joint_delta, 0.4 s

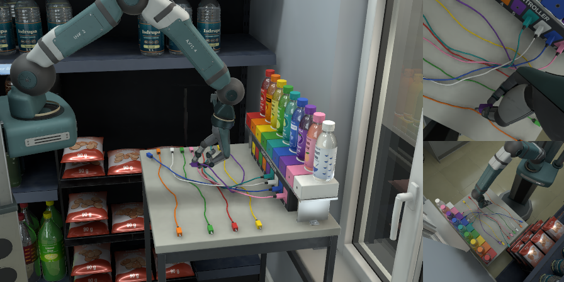R joints 27 47 95 52 1, 459 -183 108, -68 35 -64, 57 -30 -77, 1, tips 16 35 124, 16 58 125, 6 45 62. Torso joints 733. Base. Camera -174 -1384 752, 45 80 -39, 87 -48 1

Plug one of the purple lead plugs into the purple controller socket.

R503451569409673499t501519493i503483494m500500500 B500500500
